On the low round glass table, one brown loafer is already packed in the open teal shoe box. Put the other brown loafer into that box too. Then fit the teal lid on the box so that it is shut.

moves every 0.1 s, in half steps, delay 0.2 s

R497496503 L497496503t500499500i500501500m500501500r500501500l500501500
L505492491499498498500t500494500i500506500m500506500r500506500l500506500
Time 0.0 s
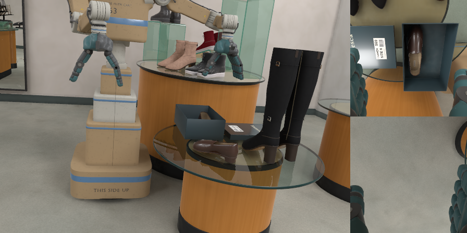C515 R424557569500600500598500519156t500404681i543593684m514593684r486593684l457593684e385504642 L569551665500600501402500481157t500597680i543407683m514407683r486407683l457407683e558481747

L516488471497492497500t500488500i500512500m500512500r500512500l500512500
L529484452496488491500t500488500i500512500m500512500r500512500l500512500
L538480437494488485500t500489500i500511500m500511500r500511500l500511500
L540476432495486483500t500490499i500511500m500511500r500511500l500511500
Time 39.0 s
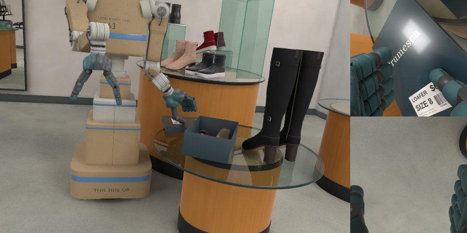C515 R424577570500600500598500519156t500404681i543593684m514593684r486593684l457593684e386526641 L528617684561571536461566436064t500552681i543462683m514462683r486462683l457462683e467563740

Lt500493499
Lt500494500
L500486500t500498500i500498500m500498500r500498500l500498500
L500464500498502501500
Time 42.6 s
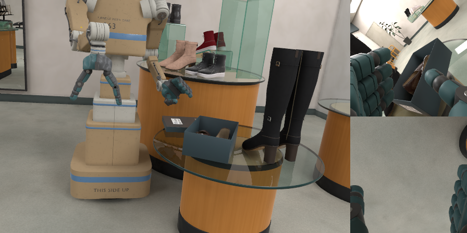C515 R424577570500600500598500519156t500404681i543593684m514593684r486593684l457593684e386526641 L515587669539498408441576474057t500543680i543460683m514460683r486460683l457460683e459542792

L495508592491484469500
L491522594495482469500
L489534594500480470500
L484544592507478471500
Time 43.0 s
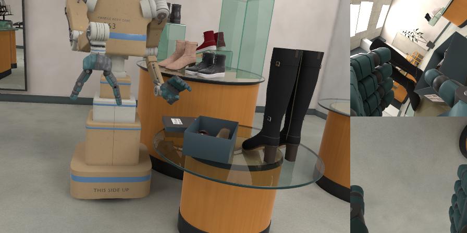C515 R424577570500600500598500519156t500404681i543593684m514593684r486593684l457593684e386525641 L515586689545479413463584460057t500543680i543460683m514460683r486460683l457460683e458539794

L479556586512478473500
L472564580518480477500
L469570573523484479500
L466574566527486482500
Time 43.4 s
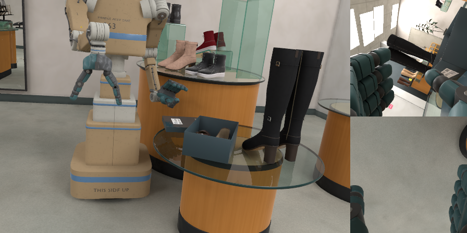C515 R424577570500600500598500519156t500404681i543593684m514593684r486593684l457593684e386525641 L512595710552471420490591460057t500543680i543460683m514460683r486460683l457460683e457541792

L465574555527488488500
L468568541527492492500
L476562524523496498500
L488558508520498506500
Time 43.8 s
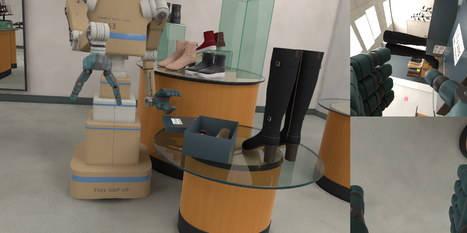C515 R424577570500600500598500519156t500404681i543593684m514593684r486593684l457593684e386525641 L506611725557477421508597478057t500543680i543460683m514460683r486460683l457460683e457545787

L497556499518500512500
L499554498517500514500
L499550498515500515500
L499546498515500513500
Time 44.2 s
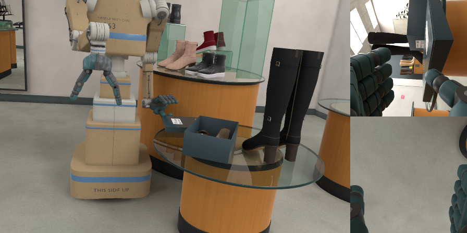C515 R424577570500600500598500519156t500404681i543593684m514593684r486593684l457593684e386525641 L503624728559491420506600493057t500543680i543460683m514460683r486460683l457460683e459548783

L500532500512500508500
L500514500
L498502501
hold
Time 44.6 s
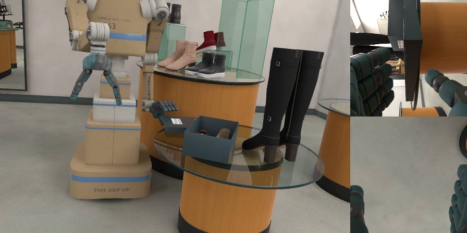C515 R424577570500600500598500519156t500404681i543593684m514593684r486593684l457593684e386525641 L504634728559504420498600503057t500543680i543460683m514460683r486460683l457460683e460549781

hold
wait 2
L497500499
hold
hold
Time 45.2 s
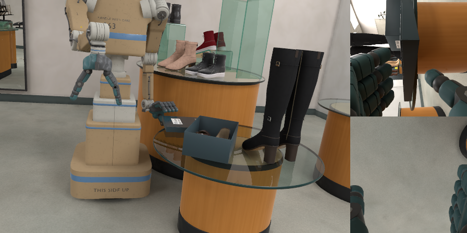C515 R424577570500600500598500519156t500404681i543593684m514593684r486593684l457593684e386525641 L504635728559505420498600504057t500543680i543460683m514460683r486460683l457460683e460549781

hold
L493496479500506500500
L488494459500512500500
L492494451500514500500
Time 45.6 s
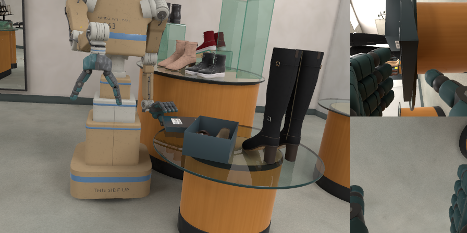C515 R424577570500600500598500519156t500404681i543593684m514593684r486593684l457593684e386525641 L503635727559505420498600504057t500543680i543460683m514460683r486460683l457460683e460550780

L497496453500512500500t500497500i500503500m500503500r500503500l500503500
L502494460500510500500t500492500i500508500m500508500r500508500l500508500
L503492468500508500500t500488500i500512500m500512500r500512500l500512500
L505492476500506500500t500488500i500512500m500512500r500512500l500512500
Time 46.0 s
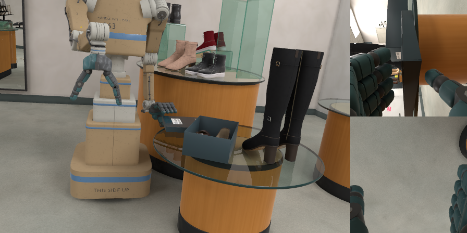C515 R424577570500600500598500519156t500404681i543593684m514593684r486593684l457593684e386525641 L502634717552505415498600505057t500543680i543460683m514460683r486460683l457460683e460550780

L507490477t500488500i500512500m500512500r500512500l500512500
L508488479t500488500i500512500m500512500r500512500l500512500
L507488482500502500500t500497500i500501500m500501500r500501500l500501500
L507488482t500490497i500504499m500504499r500504499l500504499
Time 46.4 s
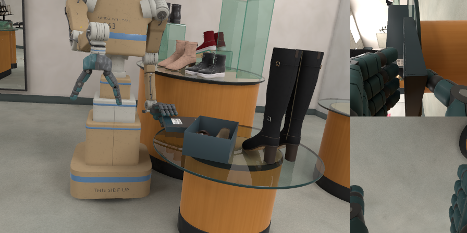C515 R424577570500600500598500519156t500404681i543593684m514593684r486593684l457593684e386525641 L503633711548505413498600505036t500533680i543472683m514472683r486472683l457472683e461549781

L507488482500502500500t500496500i500503500m500503500r500503500l500503500
L504492489t500495499i500503500m500503500r500503500l500503500
Lt500489497i500505499m500505499r500505499l500505499
Lt500499501i500501500m500501500r500501500l500501500
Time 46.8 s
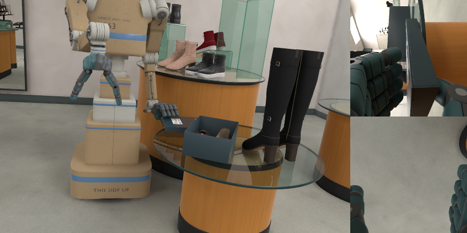C515 R424577570500600500598500519156t500404681i543593684m514593684r486593684l457593684e386525641 L505631706547505412498600505019t500524679i543479683m514479683r486479683l457479683e461549782

Lt500496499i500502500m500502500r500502500l500502500
Lt500492497i500504499m500504499r500504499l500504499
Lt500482492i500509497m500509497r500509497l500509497
Lt500482492i500509497m500509497r500509497l500509497
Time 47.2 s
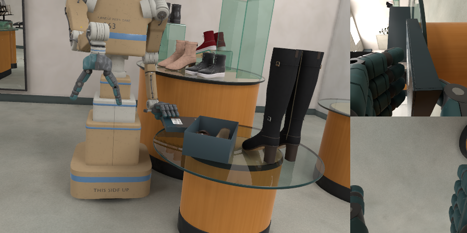C515 R424577570500600500598500519156t500404681i543593684m514593684r486593684l457593684e386525641 L505631706547505412498600505012t500519679i543482683m514482683r486482683l457482683e461549783

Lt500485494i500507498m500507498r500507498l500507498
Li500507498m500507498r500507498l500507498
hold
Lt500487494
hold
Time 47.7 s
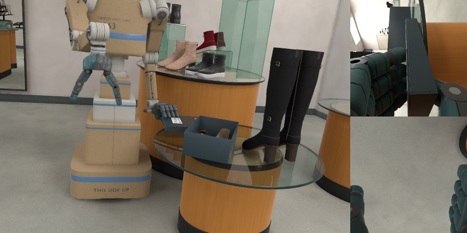C515 R424577570500600500598500519156t500404681i543593684m514593684r486593684l457593684e386525641 L505631706547505412498600505000t500511676i543487682m514487682r486487682l457487682e461549782

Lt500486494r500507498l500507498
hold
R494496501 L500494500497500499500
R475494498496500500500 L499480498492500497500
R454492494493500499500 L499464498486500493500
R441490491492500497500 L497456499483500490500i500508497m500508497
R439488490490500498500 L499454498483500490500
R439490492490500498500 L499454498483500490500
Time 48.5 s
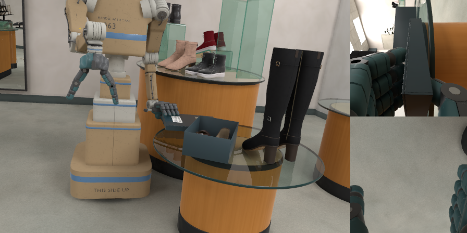C515 R419576569500600497598500519156t500404681i543593684m514593684r486593684l457593684e382528642 L505627705547499412501600499000t500511676i543488682m514488682r486488682l457488682e461549782

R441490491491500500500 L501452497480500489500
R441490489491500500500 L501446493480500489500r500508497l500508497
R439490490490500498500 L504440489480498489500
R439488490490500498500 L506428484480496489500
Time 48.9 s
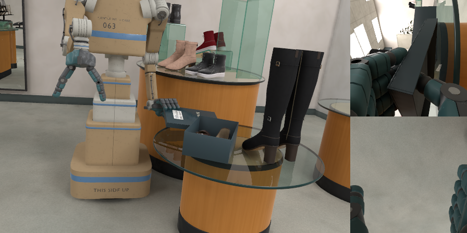C515 R406574566502599490598500519156t500404681i543593684m514593684r486593684l457593684e373534644 L505617705546483413508599485000t500511676i543488682m514488682r486488682l457488682e461549781

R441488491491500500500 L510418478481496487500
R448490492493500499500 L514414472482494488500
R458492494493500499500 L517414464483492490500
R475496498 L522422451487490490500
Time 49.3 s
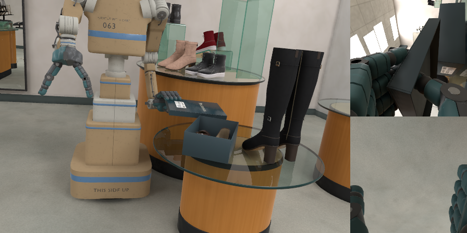C515 R393572564504598483598500520156t500404681i543593684m514593684r486593684l457593684e362538646 L507602701546468417516595472000t500511676i543488682m514488682r486488682l457488682e460548783

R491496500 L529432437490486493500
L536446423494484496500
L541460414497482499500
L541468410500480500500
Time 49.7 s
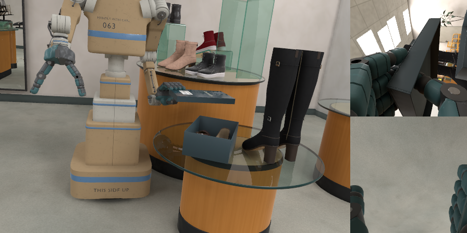C515 R387572563504598480598500520156t500404681i543593684m514593684r486593684l457593684e357539647 L512585690550457425524590464000t500511676i543488682m514488682r486488682l457488682e457547783

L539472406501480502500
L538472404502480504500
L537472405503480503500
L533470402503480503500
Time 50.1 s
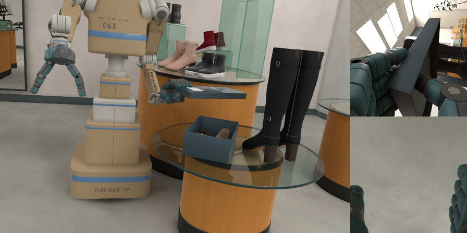C515 R387572563504598480598500520156t500404681i543593684m514593684r486593684l457593684e357539647 L520578672559456432529590467000t500511676i543488682m514488682r486488682l457488682e458553773

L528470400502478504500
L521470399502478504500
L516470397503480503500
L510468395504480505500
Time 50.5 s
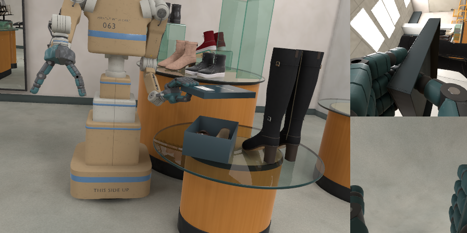C515 R387572563504598480598500520156t500404681i543593684m514593684r486593684l457593684e357539647 L529571648571458444533591473000t500511676i543488682m514488682r486488682l457488682e461560755

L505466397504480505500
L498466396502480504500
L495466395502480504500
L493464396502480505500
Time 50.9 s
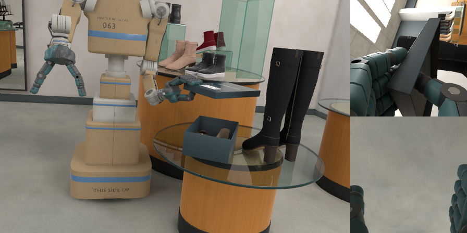C515 R387572563504598480598500520156t500404681i543593684m514593684r486593684l457593684e357539647 L531565626580461455534592480000t500511676i543488682m514488682r486488682l457488682e464563732

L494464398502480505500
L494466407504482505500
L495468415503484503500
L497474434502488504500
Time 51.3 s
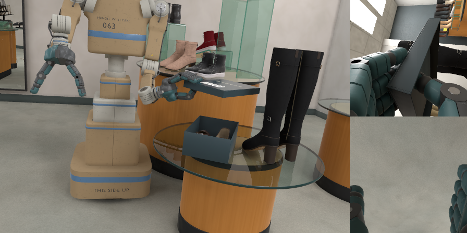C515 R387572563504598480598500520156t500404681i543593684m514593684r486593684l457593684e357539647 L531559605587463467535593486000t500511676i543488682m514488682r486488682l457488682e468558702

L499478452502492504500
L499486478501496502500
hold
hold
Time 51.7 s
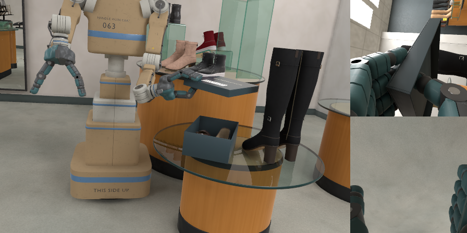C515 R387572563504598480598500520156t500404681i543593684m514593684r486593684l457593684e357539647 L530553587591465478534594492000t500511676i543488682m514488682r486488682l457488682e471546679

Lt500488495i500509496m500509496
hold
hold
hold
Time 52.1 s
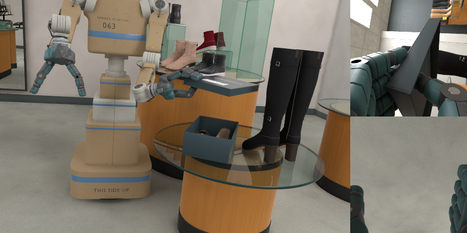C515 R387572563504598480598500520156t500404681i543593684m514593684r486593684l457593684e357539647 L530553586591465478534594492000t500511676i543488682m514488682r486488682l457488682e471545678

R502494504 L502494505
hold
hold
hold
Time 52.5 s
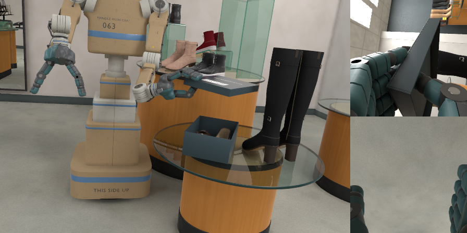C515 R387572563504598480598500520156t500404681i543593684m514593684r486593684l457593684e357539647 L530553586591465478534594492000t500511676i543488682m514488682r486488682l457488682e471545678

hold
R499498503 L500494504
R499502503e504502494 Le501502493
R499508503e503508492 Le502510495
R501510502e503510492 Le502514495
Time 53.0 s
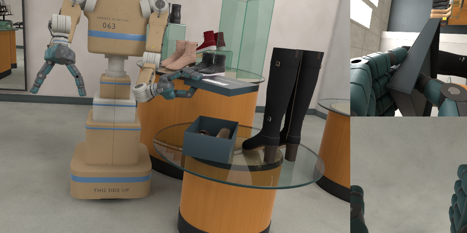C515 R387571563504598480598500520156t500404681i543593684m514593684r486593684l457593684e357539647 L530553586591465478534594492000t500511676i543488682m514488682r486488682l457488682e471545679

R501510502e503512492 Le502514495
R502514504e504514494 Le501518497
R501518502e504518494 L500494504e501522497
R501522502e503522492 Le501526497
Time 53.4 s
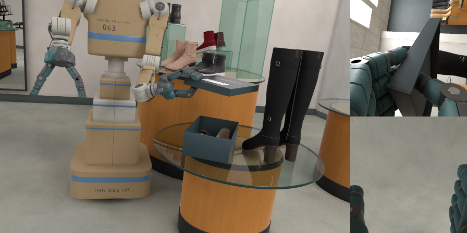C515 R387574563504598480598500520156t500404681i543593684m514593684r486593684l457593684e357542647 L530553586591465478534594492000t500511676i543488682m514488682r486488682l457488682e471550680

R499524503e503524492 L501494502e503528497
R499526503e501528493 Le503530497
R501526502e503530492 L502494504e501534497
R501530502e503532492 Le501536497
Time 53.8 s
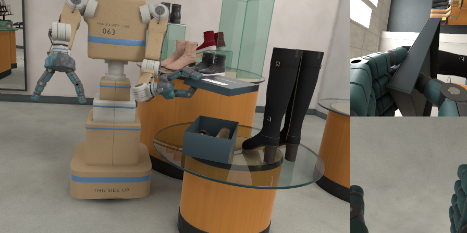C515 R387580563504598480598500520156t500404681i543593684m514593684r486593684l457593684e357548647 L530552586591466478533594492000t500511676i543488682m514488682r486488682l457488682e470557682

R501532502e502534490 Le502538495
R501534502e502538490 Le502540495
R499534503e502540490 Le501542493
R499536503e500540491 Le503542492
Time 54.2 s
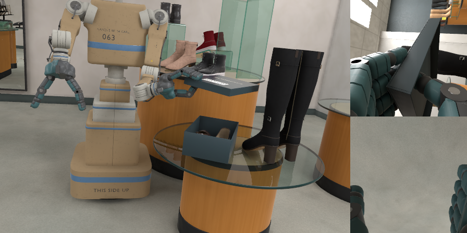C515 R387588563504598480598500520156t500404681i543593684m514593684r486593684l457593684e356556647 L530552586591466478533594492000t500511676i543488682m514488682r486488682l457488682e470566684

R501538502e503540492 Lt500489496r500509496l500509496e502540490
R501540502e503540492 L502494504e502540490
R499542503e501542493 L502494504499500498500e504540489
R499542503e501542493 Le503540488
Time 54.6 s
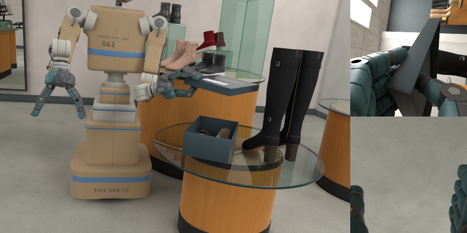C515 R387597563504598480598500520156t500404681i543593684m514593684r486593684l457593684e356567646 L530552586591466478533594492000t500511676i543488682m514488682r486488682l457488682e469576684

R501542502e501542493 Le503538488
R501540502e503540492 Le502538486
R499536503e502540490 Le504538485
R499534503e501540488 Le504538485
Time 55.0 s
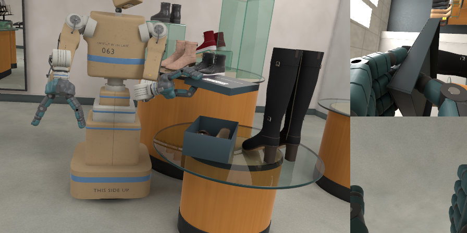C515 R387607563504598480598500520156t500404681i543593684m514593684r486593684l457593684e356577646 L530552586591466478533594492000t500511677i543488682m514488682r486488682l457488682e469586683

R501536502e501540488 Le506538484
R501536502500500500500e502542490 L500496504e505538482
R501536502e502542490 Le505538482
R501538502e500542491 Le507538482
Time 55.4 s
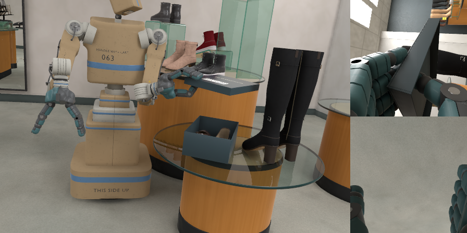C515 R387616563504598480598500520156t500404681i543593684m514593684r486593684l457593684e355587645 L530552586591466478533594492000t500511677i543488682m514488682r486488682l457488682e469595681

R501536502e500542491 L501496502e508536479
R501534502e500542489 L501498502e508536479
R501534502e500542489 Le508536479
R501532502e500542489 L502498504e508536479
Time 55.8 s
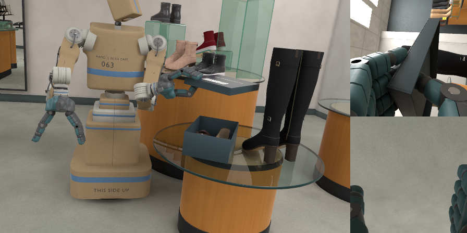C515 R387625563504598480598500520156t500404681i543593684m514593684r486593684l457593684e355597644 L530552586591466478533594492000t500511677i543488682m514488682r486488682l457488682e469604678

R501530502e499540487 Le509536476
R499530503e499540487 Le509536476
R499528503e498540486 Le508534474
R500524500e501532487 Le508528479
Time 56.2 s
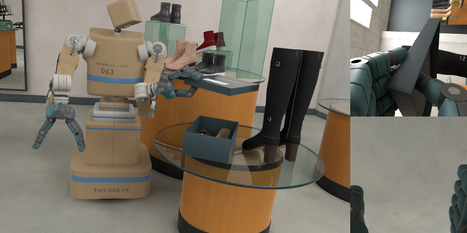C515 R387633563504598480598500520156t500404681i543593684m514593684r486593684l457593684e354607642 L530552586591466478533594492000t500511677i543488682m514488682r486488682l457488682e469612674

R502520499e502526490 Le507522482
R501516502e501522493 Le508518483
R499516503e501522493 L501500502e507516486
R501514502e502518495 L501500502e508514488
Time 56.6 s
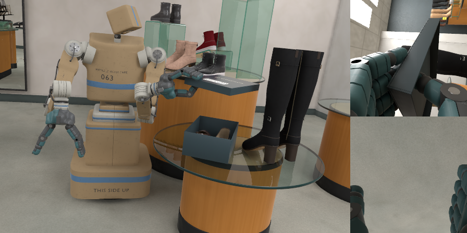C515 R387639563504598480598500520156t500404681i543593684m514593684r486593684l457593684e353615641 L530552586591465478534594492000t500511677i543488682m514488682r486488682l457488682e470619670

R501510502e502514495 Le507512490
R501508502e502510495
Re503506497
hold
